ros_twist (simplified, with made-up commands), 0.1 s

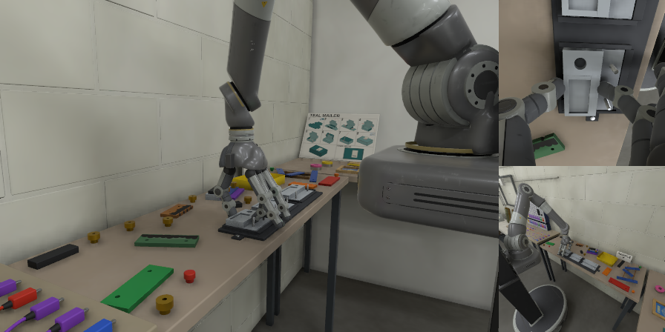R 469 -5 836, -4 -2 -100, -99 -10 4, 41, tips 0 -34 175, 30 99 175, 0 30 177, -30 105 172. Base. Camera 27 648 1085, 54 -82 -17, -84 -55 1

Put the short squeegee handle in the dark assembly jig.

twist: {linear: {x: 0.000, y: 0.000, z: 0.000}, angular: {x: 0.00, y: 0.00, z: 0.00}}
gripper: {position: 0.026}
thumb: {thumb_x: 0.000, thumb_y: 0.000, thumb_z: 0.000}
index: {index_x: 0.000, index_y: 0.000, index_z: 0.000}
middle: {middle_x: 0.000, middle_y: 0.000, middle_z: 0.000}
ring: {ring_x: 0.000, ring_y: 0.000, ring_z: 0.000}
cmd_vel: {linear: {x: 0.000, y: 0.000}, angular: {z: 0.00}}
